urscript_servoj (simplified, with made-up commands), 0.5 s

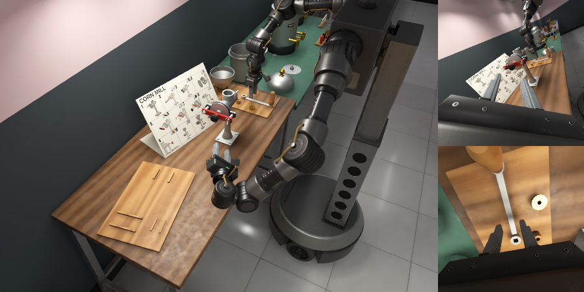R joints 81 1 -126 77 -53 -1 -12, 503 -64 57, 0 0 -100, 0 100 0, 36. L joints -21 68 -16 60 55 91 -121, 342 584 265, 51 -86 0, -63 -37 -68, 42. Torso joints 854. Base. Camera -94 1375 1155, 35 -63 -69, -87 -49 -1
right: servoj([1.4140, 0.0201, -2.1925, 1.3497, -0.9248, -0.0255, -0.2024])
right: rq_move(171)
left: servoj([-0.3734, 1.1892, -0.2831, 1.0395, 0.9581, 1.5837, -2.1190])
left: rq_move(158)
set_torso([0.854])
set_base([0.000, 0.000, 0.0000])

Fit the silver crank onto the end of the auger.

right: servoj([1.3117, 0.0079, -2.1532, 1.2246, -0.9383, -0.0579, -0.3067])
left: servoj([-0.3640, 1.1841, -0.2890, 1.0314, 0.9521, 1.5896, -2.1245])
set_torso([0.856])
set_base([0.000, 0.000, 0.0001])
